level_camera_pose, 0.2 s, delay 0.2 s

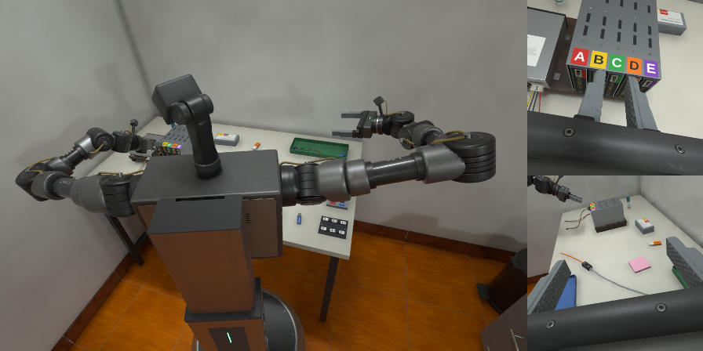R 255 555 910, -87 19 46, 45 -6 89, 110. L -539 715 1079, 30 57 76, 93 0 -37, 23. Base. Camera 910, -4 66 75, 100 6 0
R564639477413519546545494589110 L365679520530557576593500463023 B500500500

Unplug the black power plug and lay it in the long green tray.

L366679520 B500500519
